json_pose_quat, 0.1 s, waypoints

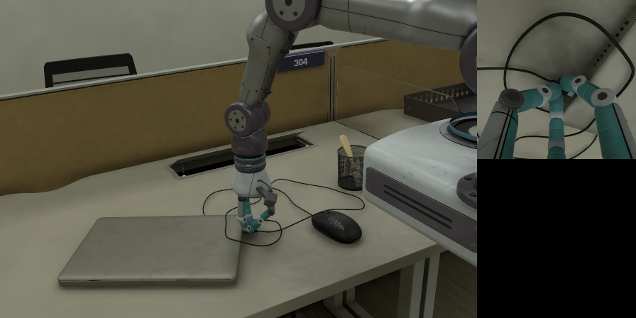R 407 201 20, 0 0 -100, 55 83 0, 4, tips 0 -2 118, 10 6 123, -11 6 124. Camera -323 547 500, 85 -37 -38, -43 -90 -6
{"arm": {"position": [0.407, 0.201, 0.020], "rotation": [0.001, 0.287, 0.958, 0.000], "gripper": 0.004, "thumb": [0.000, -0.002, 0.118], "index": [0.010, 0.006, 0.123], "middle": [-0.011, 0.006, 0.124]}}

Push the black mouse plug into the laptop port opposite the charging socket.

{"arm": {"position": [0.409, 0.205, 0.020], "rotation": [0.003, 0.286, 0.958, 0.001], "gripper": 0.000, "index": [-0.005, -0.003, 0.114], "middle": [0.005, -0.003, 0.113]}}
